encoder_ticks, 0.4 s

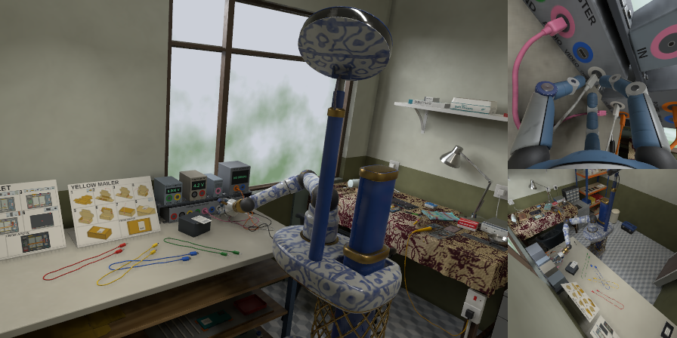R joints 40 91 61 98 7 -55 -11, 739 23 45, 90 -4 -43, 17 -88 44, 25, tips 0 -21 147, 18 10 147, -18 10 146. Torso joints 533. Base. Camera -876 1146 818, 75 -61 -26, -61 -79 9
2504,3081,2741,3163,2124,1426,1923,25,0,-21,147,18,10,147,-18,10,146,533,0,0,2048

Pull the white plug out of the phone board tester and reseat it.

2488,3089,2742,3122,2119,1444,1928,25,0,-21,147,17,10,146,-18,10,146,532,0,0,2048
